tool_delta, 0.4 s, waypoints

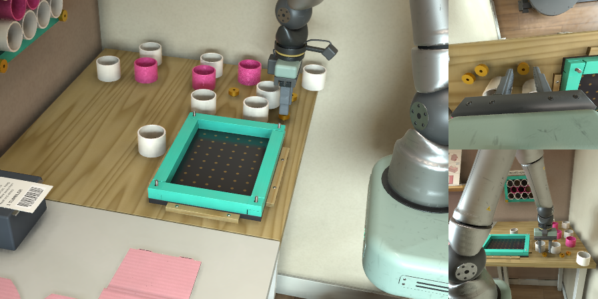R 158 708 1258, 1 100 0, -23 0 -97, 39. Camera 747, 1 55 83, 100 -3 0

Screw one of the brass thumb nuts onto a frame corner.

R498500522500500500500
